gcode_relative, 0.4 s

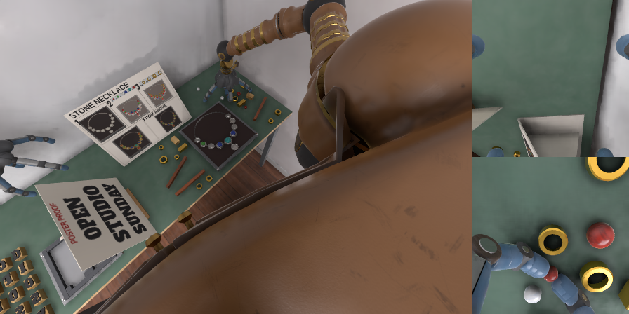R 699 -455 0, 0 1 -100, -93 36 0, 12, tips 0 -16 162, 139 0 163, 0 15 162, -137 0 165. L 737 418 168, 2 -20 -98, 68 72 -13, 190, tips 0 105 179, 105 0 179, 0 -105 179, -105 0 179. Base. Camera 84 -35 811, 31 -25 -92, -61 -79 0

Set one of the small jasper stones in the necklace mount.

T1 G91 G1 X-1.8 Y1.1 Z37.6 A0.0 B0.0 C0.0 S0.0
T1 M100 (thumb) 0.0 6.1 -3.9
T1 M100 (index) -6.6 0.0 4.0
T1 M100 (middle) -1.0 -8.7 -6.1
T1 M100 (ring) 7.5 0.0 4.3
T2 G91 G1 X0.0 Y0.0 Z0.0 A0.0 B0.0 C0.0 S190.1
